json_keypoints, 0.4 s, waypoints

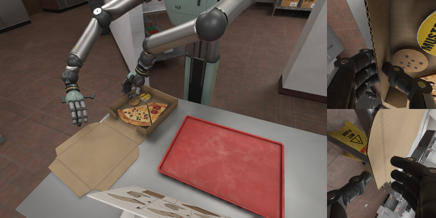R 776 -182 921, 48 69 -54, 0 61 79, 29, tips 0 -25 145, 23 23 146, 0 22 146, -23 22 147. L 501 -127 927, 34 -38 -86, 14 92 -35, 0, tips 0 9 144, 23 -6 147, 0 -6 146, -23 -6 146. Base. Camera 1025 495 1526, -59 -45 -67, -58 81 -3
{"right": {"points": [719.1, -265.3, 986.0, 776.1, -197.3, 901.5, 776.2, -167.0, 940.3], "thumb": [0.0, -24.5, 144.7], "index": [23.0, 22.6, 146.3], "middle": [0.0, 22.4, 146.1], "ring": [-23.0, 22.3, 146.9]}, "left": {"points": [460.4, -81.5, 1030.5, 502.9, -117.9, 923.9, 500.0, -136.4, 930.9], "thumb": [0.0, 8.8, 143.9], "index": [23.0, -5.7, 146.7], "middle": [0.0, -6.1, 146.1], "ring": [-23.0, -6.4, 145.7]}, "base": [0.0, 0.0, 0.000]}

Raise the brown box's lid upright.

{"right": {"points": [719.0, -264.8, 986.0, 776.0, -197.1, 901.2, 776.1, -166.4, 940.6], "thumb": [0.0, -25.0, 144.9], "index": [23.0, 22.8, 146.2], "middle": [0.0, 22.7, 146.2], "ring": [-23.0, 22.2, 146.5]}, "left": {"points": [461.5, -74.4, 1057.3, 504.1, -111.1, 950.8, 501.3, -129.6, 957.9], "thumb": [0.0, -19.5, 126.4], "index": [23.0, 11.0, 138.1], "middle": [0.0, 9.4, 138.5], "ring": [-23.0, 8.0, 138.5]}}
